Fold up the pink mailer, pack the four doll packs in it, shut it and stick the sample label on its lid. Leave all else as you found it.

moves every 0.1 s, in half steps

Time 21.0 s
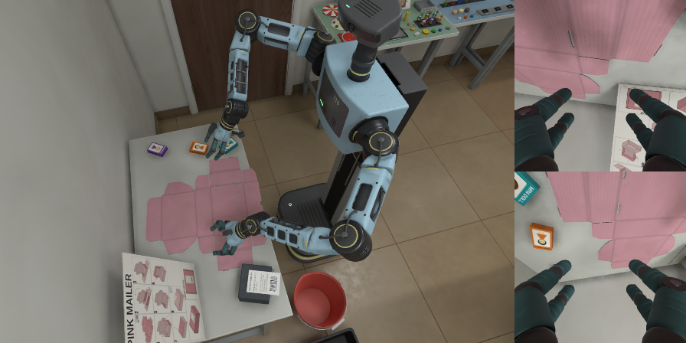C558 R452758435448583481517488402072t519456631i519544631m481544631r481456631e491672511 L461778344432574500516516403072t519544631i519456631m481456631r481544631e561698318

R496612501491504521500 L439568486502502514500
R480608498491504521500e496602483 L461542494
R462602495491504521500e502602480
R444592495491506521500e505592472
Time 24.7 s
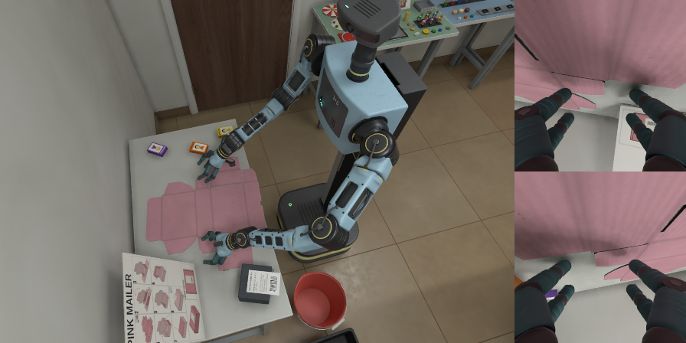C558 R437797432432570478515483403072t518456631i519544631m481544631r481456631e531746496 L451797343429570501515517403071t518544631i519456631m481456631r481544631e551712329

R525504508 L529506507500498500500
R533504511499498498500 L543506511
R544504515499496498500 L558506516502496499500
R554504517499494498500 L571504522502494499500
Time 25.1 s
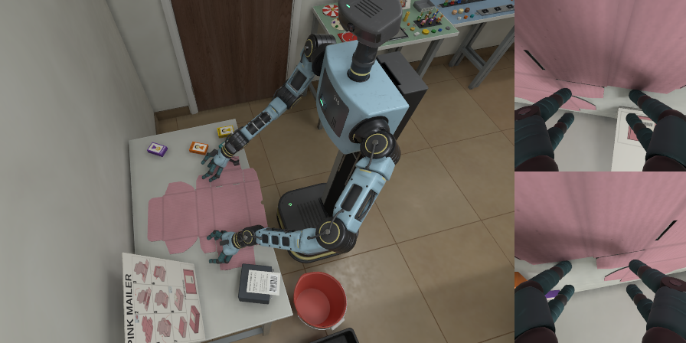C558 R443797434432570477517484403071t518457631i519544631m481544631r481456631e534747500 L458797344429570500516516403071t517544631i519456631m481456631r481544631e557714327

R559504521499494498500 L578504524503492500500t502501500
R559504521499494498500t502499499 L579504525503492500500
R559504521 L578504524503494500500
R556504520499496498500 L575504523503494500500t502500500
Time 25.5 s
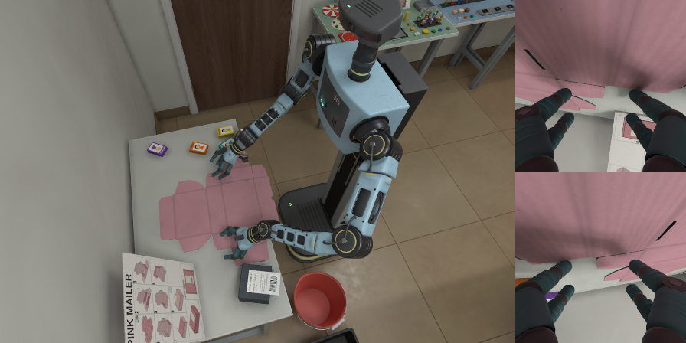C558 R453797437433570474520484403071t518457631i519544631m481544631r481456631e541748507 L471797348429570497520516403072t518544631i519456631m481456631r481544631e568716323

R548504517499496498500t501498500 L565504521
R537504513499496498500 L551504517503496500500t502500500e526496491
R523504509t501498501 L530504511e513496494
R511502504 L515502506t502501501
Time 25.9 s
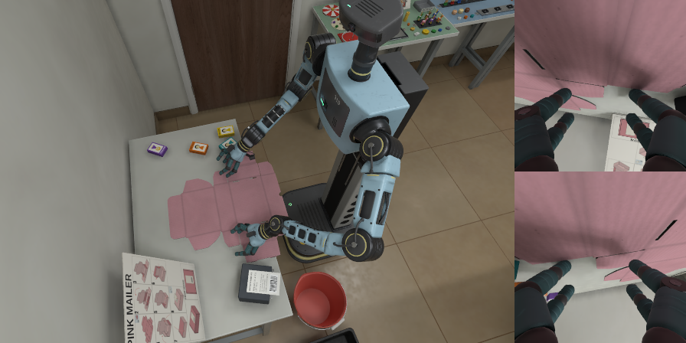C558 R460797439434570473523484404072t518456631i519544631m481544631r481456631e546748511 L480797351428570495522516404071t518543631i519456631m481456631r481544631e574715321

R504492502 L504494502t502501501
R500482503497500497500 L501480504503498497500
R497474503487496490500 L506460519503498485500
R498470504478490480500t500501500 L517446538502500472500t500500499
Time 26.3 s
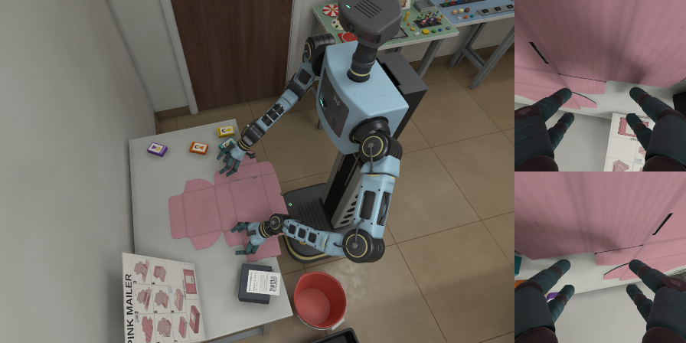C558 R460795439436571471523481405073t519455631i519544631m481544631r481456631e545748513 L481794351431572495523516404072t520544632i519456631m481456631r481544631e574713319

R500470506471486475500t499501500 L530458566502502462500t499500499
R497470505468484472500 L540480584504504458500
R494472505468484472500 L544498596502504456500t499500500
R490474503468484472500 L544504596502504456500
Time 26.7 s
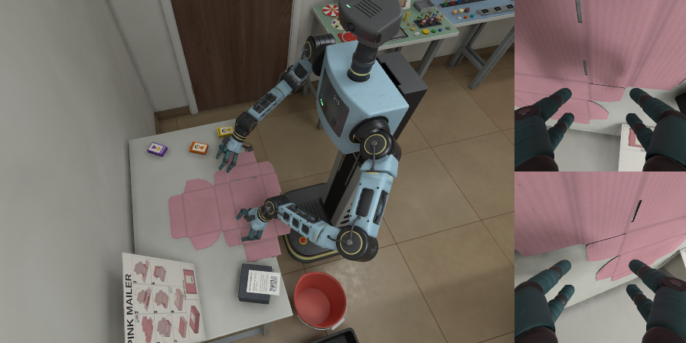C558 R460790439451573452526460412072t519456631i519544631m481544631r481456631e539743522 L487789365450586497525512404072t519544631i519456631m481456631r481544631e567710320

R484478503468484472500e454468526 L546506597502504456500
R480482504467484470500e455472515 L544504596502502456500
R475486505469484469500e456478501 L546504597502502456500
R473490505468484472500 L544508596502502456500
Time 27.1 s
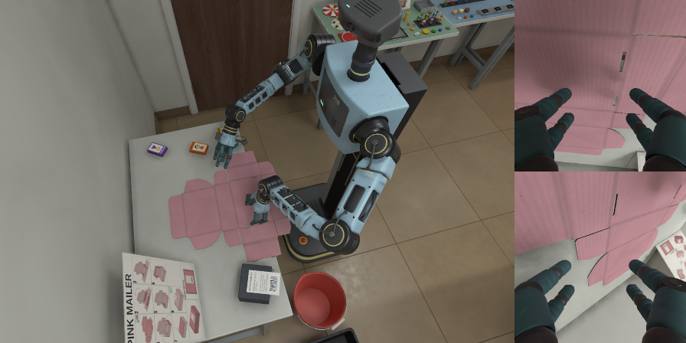C558 R457787439470569434525439425072t518456631i519544631m481544631r481456631e531738525 L496791382474597499527506404072t519544631i519456631m481456631r481544631e556713327

R474502504470484473500 L538524586502504456500
R480514501472486476500 L531538568502504459500
R489512499481492484500 L521532543502502472500
hold
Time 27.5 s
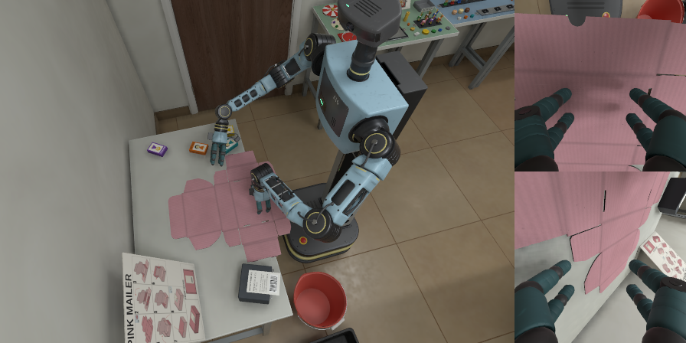C558 R452788440485560421520424438072t518456631i519544631m481544631r481456631e526738520 L502796395499600500526500403072t519544631i519456631m481456631r481544631e547718337

L507502505500500497500
hold
hold
hold
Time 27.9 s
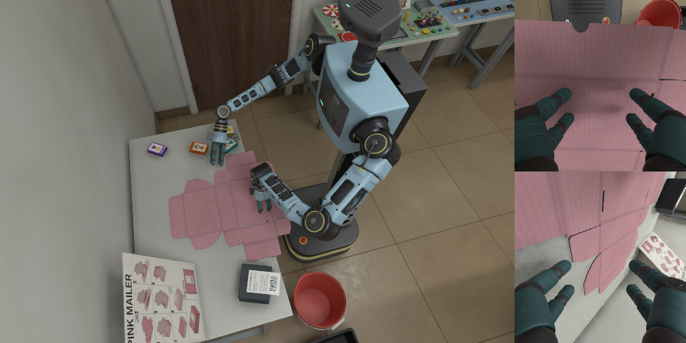C558 R453788440486560421520423439072t518456631i519544631m481544631r481456631e526738520 L502796395500600500526500403072t519544631i519456631m481456631r481544631e547718338

hold
L500502497
L500502497
hold
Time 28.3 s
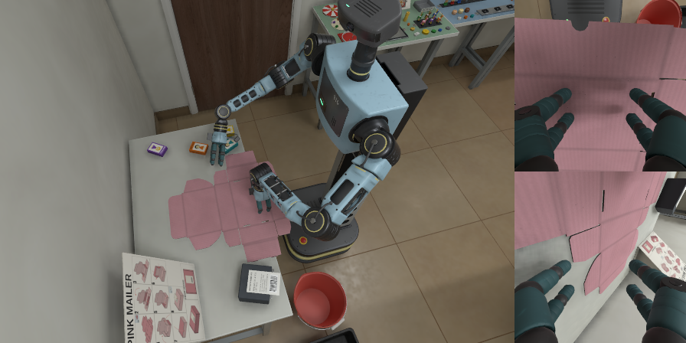C558 R453788440486560421520423439072t518456631i519544631m481544631r481456631e526738520 L502797395500600500526500403072t519544631i519456631m481456631r481544631e547718338

hold
R502510499 L502506499
R500520497 L502516499
R500518497 L502528499
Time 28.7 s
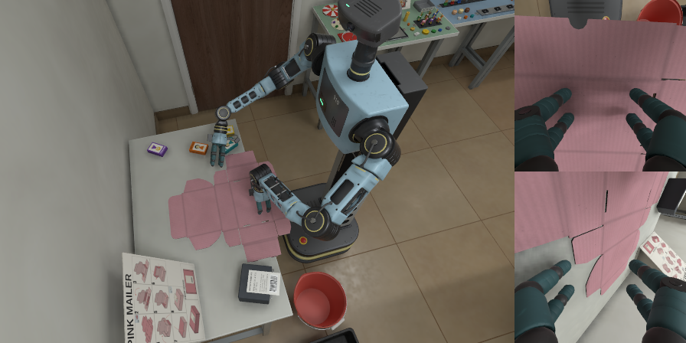C558 R452790439486560421520423439072t518456631i519544631m481544631r481456631e525738519 L502799395500600500526500403072t519544631i519456631m481456631r481544631e547719338

R502508499 L502534499
L504524499496500511500
L506514500494500521500
L507514499492500528500
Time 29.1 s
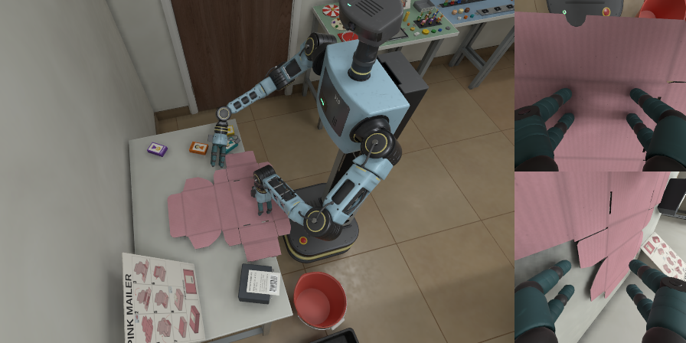C558 R453791439486560421520423439072t518456631i519544631m481544631r481456631e525738518 L502801395494600498526500403072t519545631i519457631m481457631r481544631e548720338

L507516499492500528500i500499501m500499501e514506491
L507516499492500528500t499499501
R500500494 L504516499494500526500r500500501
R505500478 L503514497494500518500t499498501
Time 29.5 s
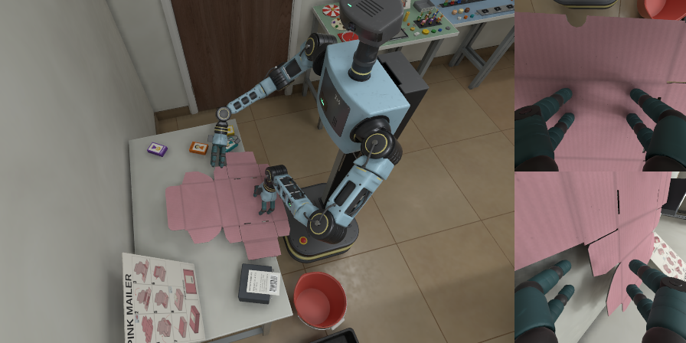C558 R453791439486560421520423439072t518456631i519544631m481544631r481456631e525738518 L503801395476597494526500403072t519545631i519457631m481457631r481544631e551721336

R509500458 L500514497i500498501m500498501
R512500446
R512500443 L497514497500502497500
R509500461 L497514497502502487500i500498500
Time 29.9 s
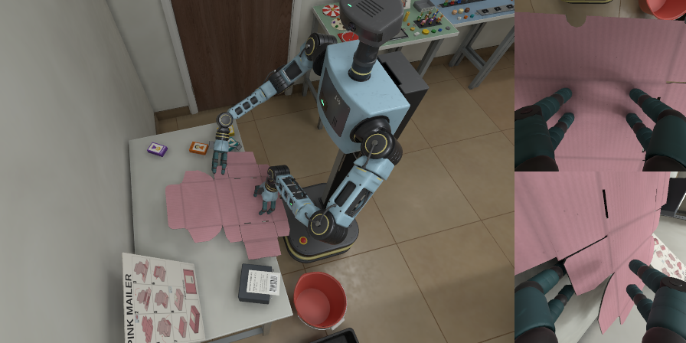C558 R455791431486560421520424439072t518456631i519544631m481544631r481456631e525740514 L503801395472596493526500403072t519544631i519457631m481456631r481544631e552721336

R503496479500498500500 L495514497503502479500t500498500
R503484485502496496500 L493514498506500474500i500498500
R503470476504492492500 L493514498507500471500m500498500
R504464465504490489500 L495514497507500471500
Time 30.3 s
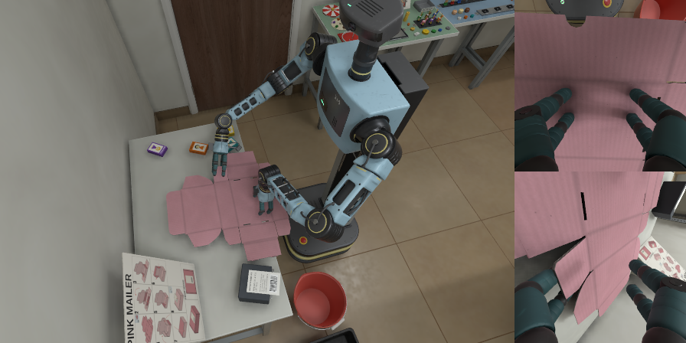C558 R456788426490561421520424438072t518455631i519544631m481544631r481456631e523739512 L503801395489599497526500403072t519545631i519456631m481456631r481544631e549720337

R505466456505490488500 L495514497507500471500
R507474450505490488500 L495514497505500475500
R509482448505490488500 L497514497504500481500
R510494444507490486500t500502500 L499514498504500489500t500498500i500498500
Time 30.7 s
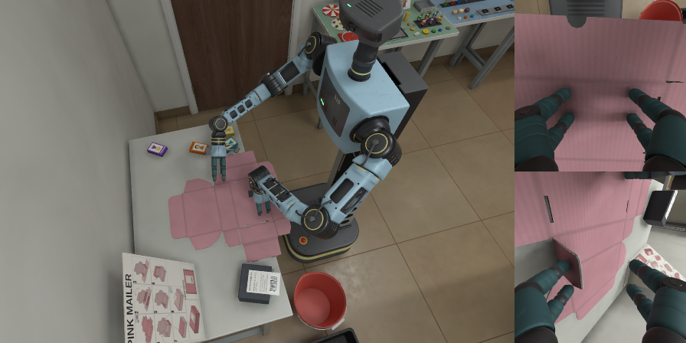C558 R457784418499563423518424437073t518455631i519544631m481544631r481456631e517737507 L502801395502600501526500403072t519543631i519455631m481457631r481544631e546720339

R509506445508490488500 Lt500500499i500500499r500499500
R507518447510490487500 Lt500501500i500501500
R507526452511490488500t500502500 Li500501500
R506536458511488488500t500502500 Lm500497500
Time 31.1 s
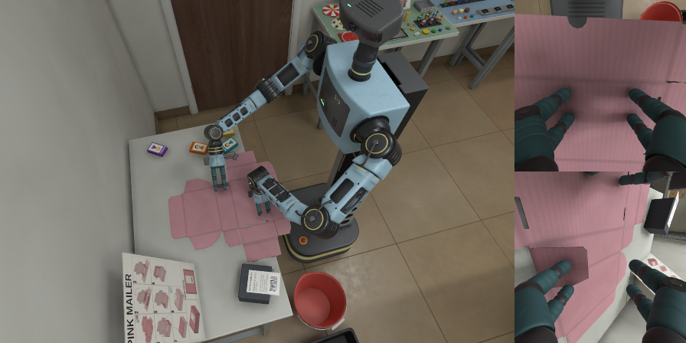C558 R459787408510568427516427434072t518456631i519544631m481544631r481456631e512735496 L502801395503600501526500403072t519544631i519456631m481457631r481545630e546720339

R506540466511488491500t500502500
R503528479509492495500 Lm500497501
R501514492 Lr500498502
Lm500497501
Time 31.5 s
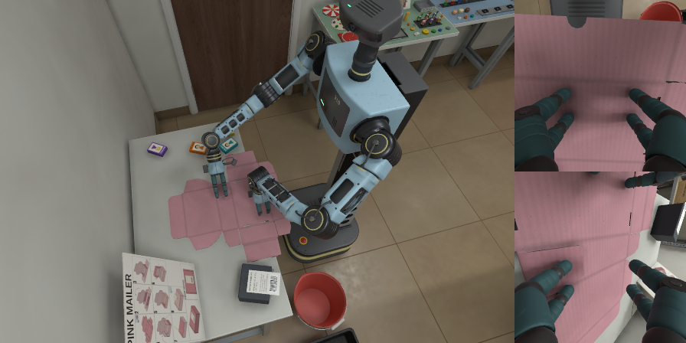C558 R459791405516571431517429431071t518457631i519544631m481544631r481456631e509732487 L502801395503600501526500403072t519544631i519456631m481456631r481544631e546720339

R500498503500502500500t500499500
R497480515493506504500
R496462529488512508500
R492456546486514512500 Lm500497501
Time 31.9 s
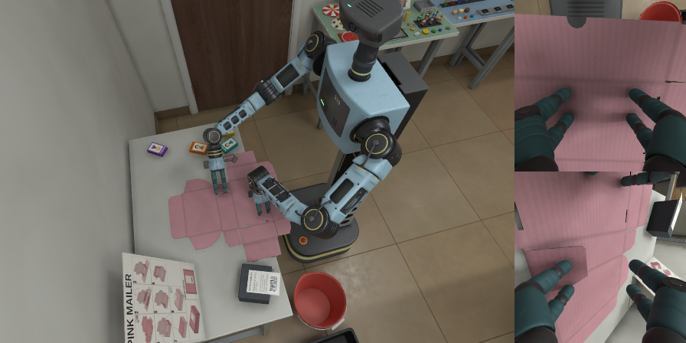C558 R459787408510568428516427433071t518457631i519544631m481544631r481456631e511734492 L502801395503600501526500403072t519544631i519456631m481456631r481544631e546720340

R491464555488514513500t500499500
R491478555489512515500t500499500
R491490552492508512500 L502512499
R488498554494504508500 L502498499m500496500
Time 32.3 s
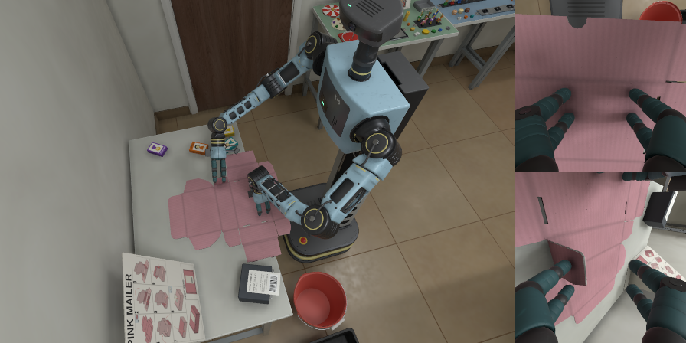C558 R457783416500565424517425436072t518456631i519544631m481544631r481456631e516737505 L502801395503600501526500403072t519544631i519456631m481457631r481544631e546720339

R492500562494504502500 L500484497t500507500i500494500m500489500r500505501
R519494573487510498500 L490482498500502497500t500516500i500484500m500477498r500518500
R556488581476518494500e574510594 L483486499500502500500m500485499
R587490581469524492500 L479494500m500492500r500512499
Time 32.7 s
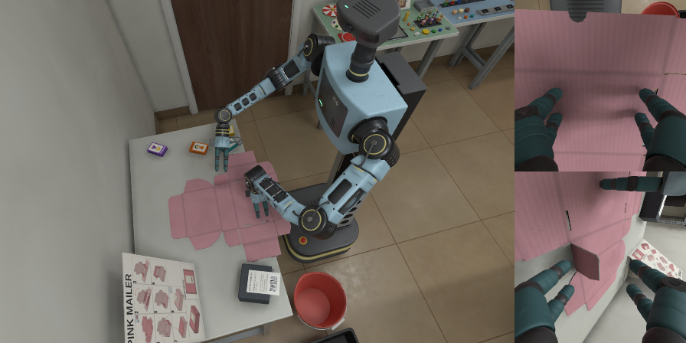C558 R461782430494557418512419443072t518456631i519544631m481544631r481456631e524738517 L499799394505600501525500403100t519558632i519442632m481439631r481558632e545719339

R600498575465524490500 L476496499500502503500m500500501r500504499
R607506564465524490500 L472498498498502504500m500501500
R609514557465524490500 L471500496
R611516553465526490500 L472502495
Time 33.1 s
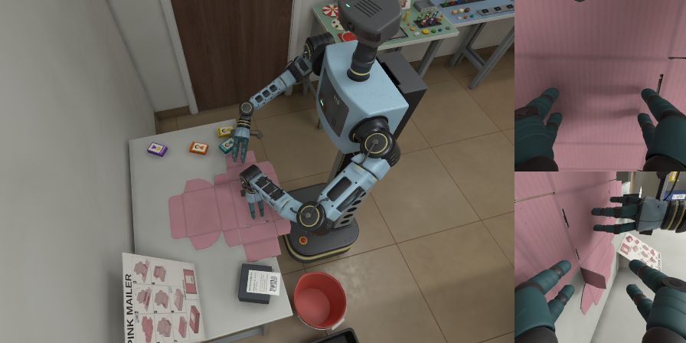C558 R480783442484539409499408460072t518456631i519544631m481544631r481456631e547739531 L494798394503600500524500403103t519560631i519440631m481439631r481560631e543718342

R611518553464526488500 L473502496500502503500
R610518556465526490500 L473500496
R610516556465526490500 L473500496500502506500
R610516556465528490500 L473500496e486492512
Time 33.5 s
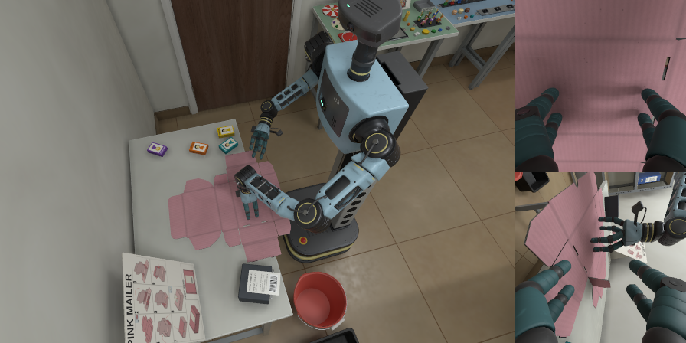C558 R500785452471521407488402482072t518456631i519544631m481544631r481456631e574737531 L489799394501600500523500403103t519560631i519440631m481439631r481560631e541718344

R604516551467526492500 L473502496
R574512535476518494500 L482510497500500503500
R537506516 L492520499
L500526500
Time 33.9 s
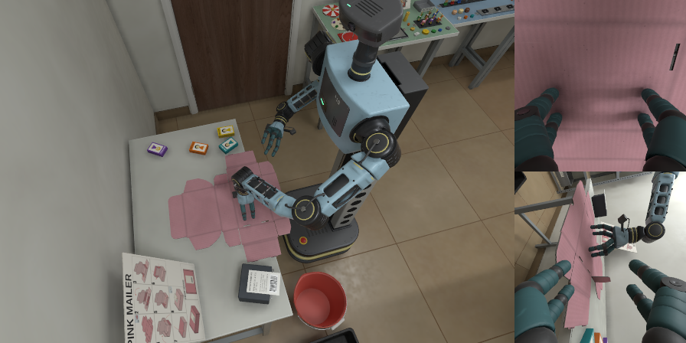C558 R511787458462510408484401496072t518456631i519544631m481544631r481456631e590734525 L486801393500600500523500403103t519560631i519440631m481439631r481560631e539718346

L500526500
hold
hold
L503518497
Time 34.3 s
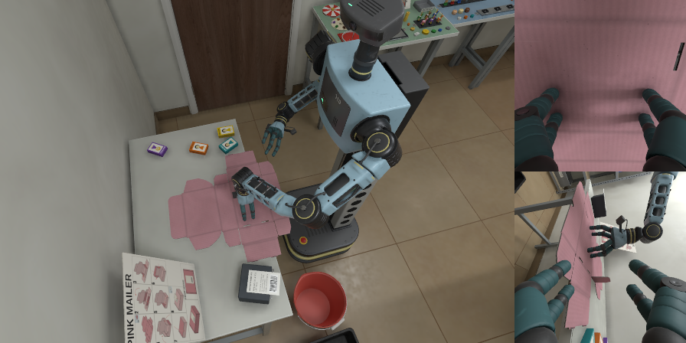C558 R511787458462510408484401496072t518456631i519544631m481544631r481456631e590734525 L486801393500600500523500403104t519561631i519440631m481440631r481561631e539719347

Lr500498500
hold
Li500499500
hold
R497500497
Lr500498501
hold
Lr500497501
Li500499500m500501501
hold
Lr500497501
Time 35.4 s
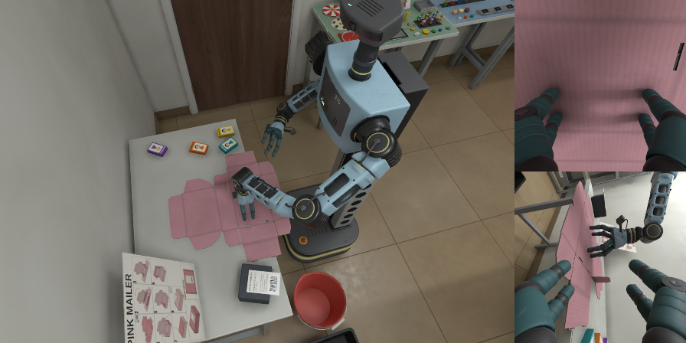C558 R511787458462510408484401496072t518456631i519544631m481544631r481456631e589734525 L486801393500600500523500403104t519561631i519440631m481439631r481561631e539719347

R499512498
R497534497
R499552496
R499560496
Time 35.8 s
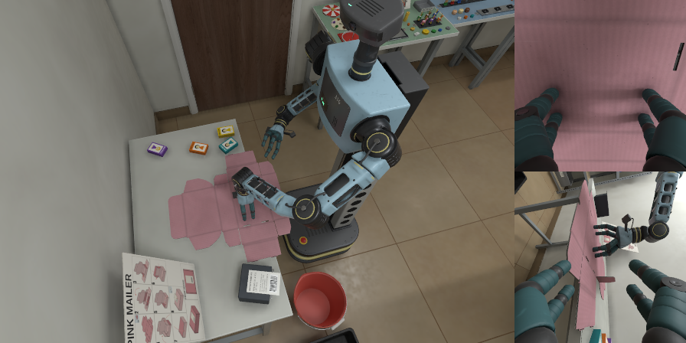C558 R511793457462509408484401497072t518456631i519544631m481544631r481456631e588737522 L486801393500600500523500403104t519560631i519440631m481439631r481561631e539719347

R499558498e475522482
R499552498
R501538489 Li500498500r500497501
R506518466
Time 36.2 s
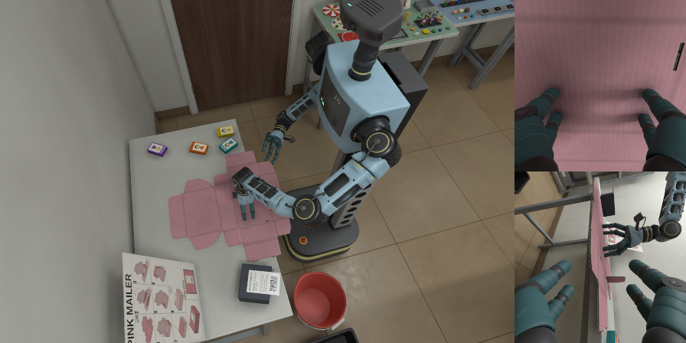C558 R511801457462509408484401497072t518456631i519544631m481544631r481456631e583741519 L486801393500600500523500403104t519560631i519440631m481439631r481561631e539719347

R510504450
R512498440 Lt500499501r500496502
R514498436 Lm500502500
R514496433
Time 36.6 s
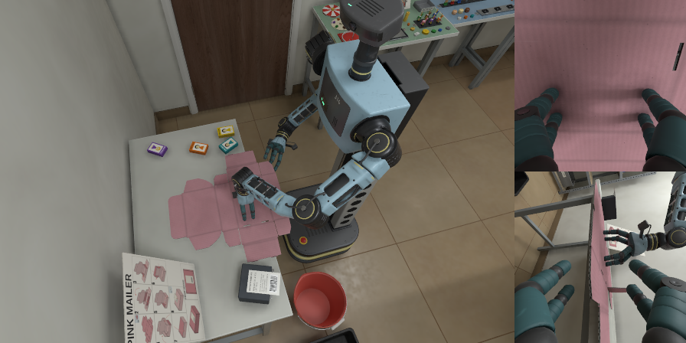C558 R514801445462510408484401496072t518456631i519544631m481544631r481456631e585742514 L486801393500600500523500403104t519560631i519440631m481440631r481561631e539719347

R514496430e509504477
R516498429e508504475
R516498429e508504472 Lt500499500r500496501
R516498429e507504468
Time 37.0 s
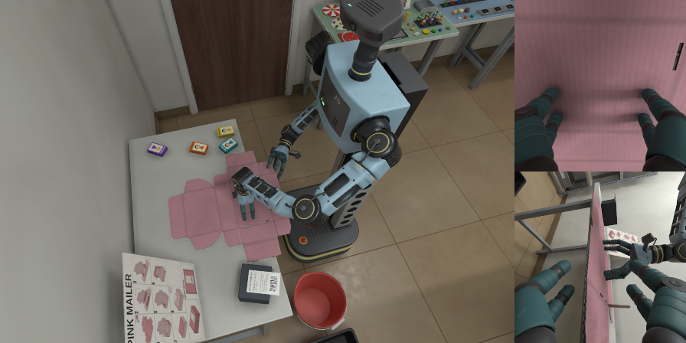C558 R517801433462510408484401496072t518456631i519544631m481544631r481456631e586743509 L486801393500600500523500403104t519560631i519440631m481440631r481560631e539719347

R516486442503498495500e510498487
R513470466508496488500e514488522 Li500499500
R507454486511494483500e508480556
R499444496513494481500e490480574 Lm500502501
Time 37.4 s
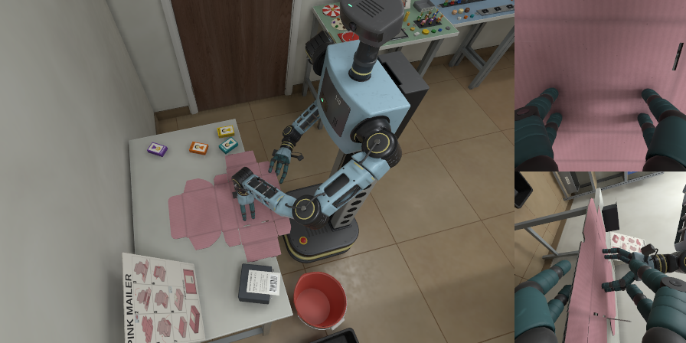C558 R519795427465517408476403491072t518456631i519544631m481544631r481456631e588741511 L486801393500600500523500403104t519560631i519439631m481440631r481560631e539719347

R488442495512494480500
R478444492512492480500
R470448489512490477500
R460454487512486474500r500507501 Lr500496500
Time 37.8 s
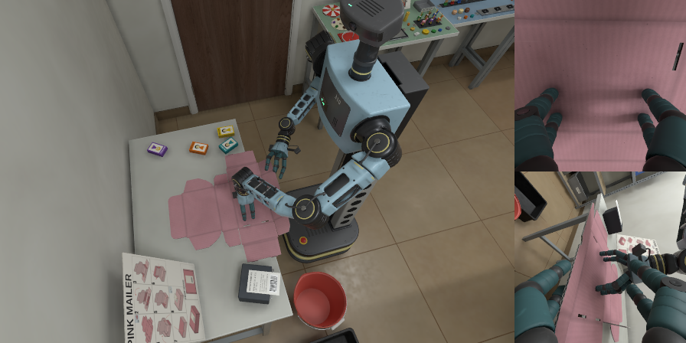C558 R516787425472528408466408483072t518456631i519544631m481544631r481448630e578739526 L486801393500600500523500403104t519560631i519439631m481439631r481560631e539719347

R453460485512484471500r500510501
R446468486512482471500r500513501
R442478484512482471500r500515501 Lr500497501
R438488482511482473500r500517501
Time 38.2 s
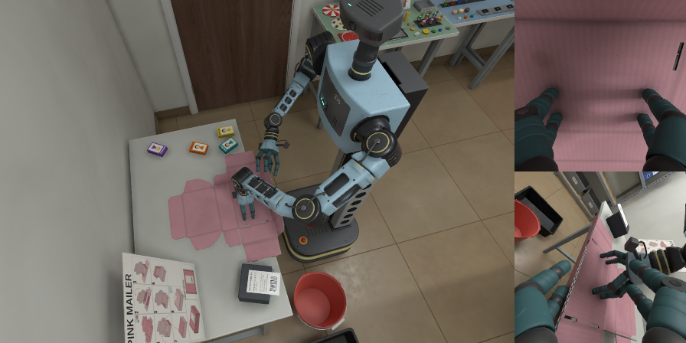C558 R507781423490539409451418470072t518456631i519544631m481544631r481449630e557739533 L486801393500600500523500403105t519560631i519439631m481440631r481559631e539719347

R436496483511480473500r500518501
R435502482509480474500r500516501
R447504484507484481500r500515501 Lr500498501
R467502489502490490500
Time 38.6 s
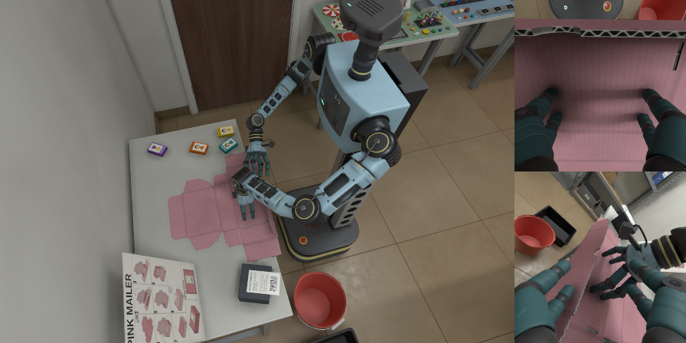C558 R498781420506545411443428460072t518456631i519544631m481544631r481458631e544741527 L486801393500600500523500403105t519560631i519439631m481440631r481560631e539719347

R495500497498500501500
R522496505496508511500 Li500499500
R542496509494514521500r500507500 Li500499500
R550500513492516525500r500504499 Li500500499
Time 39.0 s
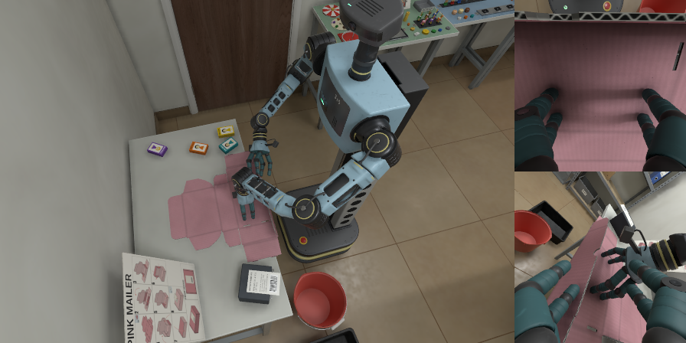C558 R502781422498543410446423465072t518456631i519544631m481544631r481464632e547740529 L486801393500600500523500403105t519560631i519439631m481440631r481560631e539719347

R550504513491518526500r500501499 Li500501500r500499501
R547510512489516525500r500499499 Li500500501
R537512510493514519500r500497500 Li500500501m500502501
R519508504496508511500r500496500
